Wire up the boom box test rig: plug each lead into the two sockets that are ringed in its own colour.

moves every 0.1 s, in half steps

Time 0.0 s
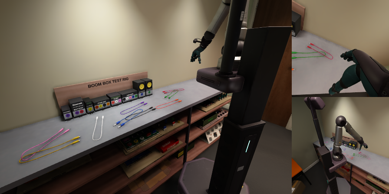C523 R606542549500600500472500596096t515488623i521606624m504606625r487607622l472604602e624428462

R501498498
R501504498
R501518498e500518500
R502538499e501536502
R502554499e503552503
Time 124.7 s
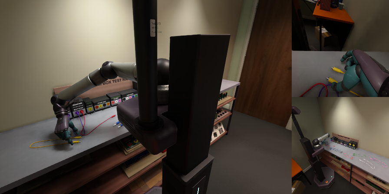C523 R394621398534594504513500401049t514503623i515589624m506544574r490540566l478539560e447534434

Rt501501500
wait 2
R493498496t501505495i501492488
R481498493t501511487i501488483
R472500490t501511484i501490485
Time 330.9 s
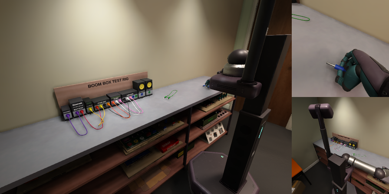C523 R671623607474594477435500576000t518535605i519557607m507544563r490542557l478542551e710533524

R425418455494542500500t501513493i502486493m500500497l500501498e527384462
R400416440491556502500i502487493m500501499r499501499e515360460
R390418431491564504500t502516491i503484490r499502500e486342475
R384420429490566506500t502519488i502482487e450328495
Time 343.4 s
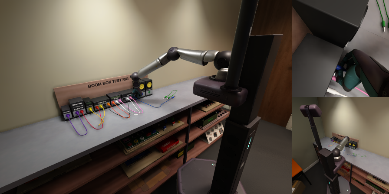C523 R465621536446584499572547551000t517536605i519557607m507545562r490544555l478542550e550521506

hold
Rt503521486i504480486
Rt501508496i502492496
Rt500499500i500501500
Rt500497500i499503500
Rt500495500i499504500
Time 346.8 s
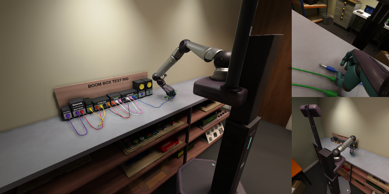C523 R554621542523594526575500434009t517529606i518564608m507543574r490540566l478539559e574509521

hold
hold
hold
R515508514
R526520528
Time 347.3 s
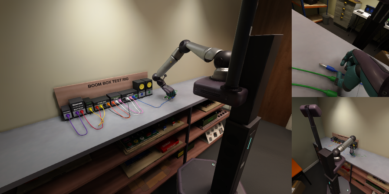C523 R555621543523594526576500435009t517529606i518564608m507543574r490540566l478539559e574510521

R531530531500502500500
R524534525
R515534512
R507532506
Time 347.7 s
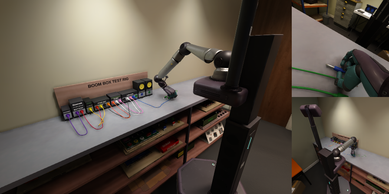C523 R559627547523594525575500434009t517529606i518564608m507543574r490540566l478539559e576514523

R504522501
hold
hold
hold
R501504496t498504501i500495500
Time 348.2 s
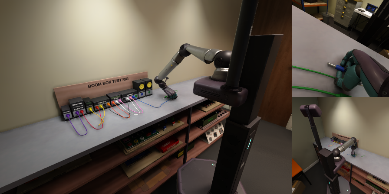C523 R559629548523594526575500434009t519530606i518564608m507543574r490540566l478539559e576516524

hold
Ri501495500
Rt499502500i501495500
Rt499498500i500499500
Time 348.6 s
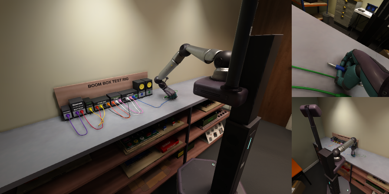C523 R559629548523594526575500434003t519533607i518559608m507543574r490540566l478539559e576516523

Rt499501499i500497499r500500499
Rt500505497i501495497m500500497r500500497l501500498
Rt500506497i501494497
Rm500500497r500500497l501501497
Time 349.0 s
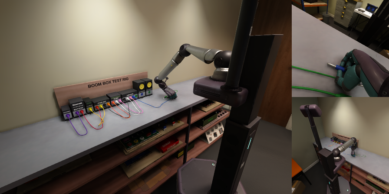C523 R559630548523594526575500434002t519534605i519558607m507543571r490540564l479539558e576517523

Ri501494498m500500497r500500497
Rt499505498m500500497l500500498
Rm500500497r500500497l500500498
hold
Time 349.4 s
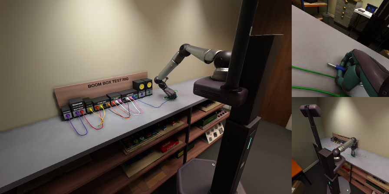C523 R559630548523594526575500434001t519534606i519558607m507543567r490540560l479540555e576517523

Rt500506498m500500497r500500497l500501498
hold
R501496498t500513494i502488494m500501498r499501498l500501498
R501488498t502522486i504480486l500500499
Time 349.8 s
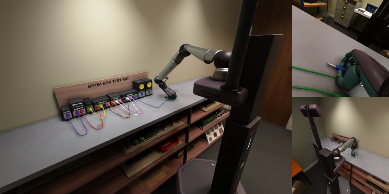C523 R559629548523594526575500434001t519535606i518557607m507544565r490541558l478541552e576517523

R499472498500498500500t503528480i506475480m500501499r500502499l500500499
R497454497501496502500t502525484i505478484m500501498r500501499l500501499
R479438492505482505500t502520488i504481488m500500497r500501498l500501498
R452428485509462513500t501516491i503484491m500500497r500501498
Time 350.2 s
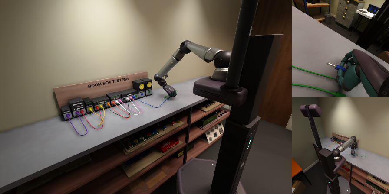C523 R557622547520594528578502438000t518535606i519557607m507544562r490542556l478542551e576511523

R426426476512442518500t501513493i502487493m500501498
R408430471510428523500m500501500r500501499
R401438469510422525500
R396448470507422527500t503516490i500484489m500500501r499501500
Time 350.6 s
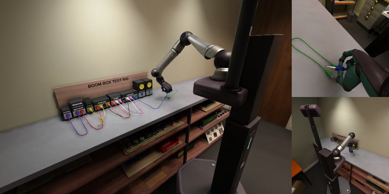C523 R541611543494593537595517475001t516535606i523557608m507545562r490543555l478542550e574496517

R394462469505422528500t503513493i498487492
R392476469500422529500
R392492469498420531500
R390508470494420529500
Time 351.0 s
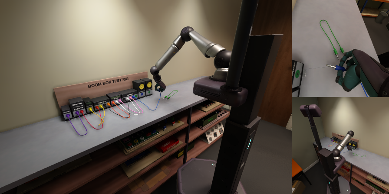C523 R521607538463589527593533519001t517535606i521557608m507545562r489544555l478542550e573488512

R391522475493424527500t503515492i501485491
R391536481491432525500t504518489i502483488m500500501
R404546495491446518500t504521487i503480486
R420556512494466513500t504523485i505479485
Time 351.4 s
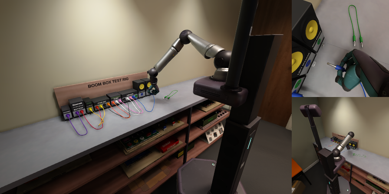C523 R502613534446584505575545549001t518535606i518557608m507545563r489544555l478542550e572493514

R444554522497484505500t504525482i506477482
R463546523t504527480i506475480
R479530517
Rt503524484i505477483m500500499
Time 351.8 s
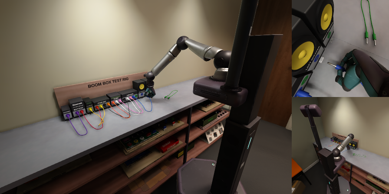C523 R495621538445583502572547552000t518536605i519557608m507545563r489544555l478542550e568503516

R501506504t503520488i505480487m500501498r500501499l500501499
Rt502516491i503484490r500501498
Rt502513493i503487492m500500499r500500499
Rm500499500l501499501
